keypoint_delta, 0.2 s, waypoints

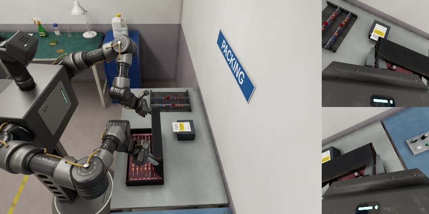R -7 858 473, 72 69 -9, -13 1 -99, 6. L -22 858 793, 70 69 16, 23 -1 -97, 6. Base. Camera 1086, 1 71 70, 100 -2 0

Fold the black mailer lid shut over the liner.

R500498511502500491495500479 L501497490500500508493500519 B500500499
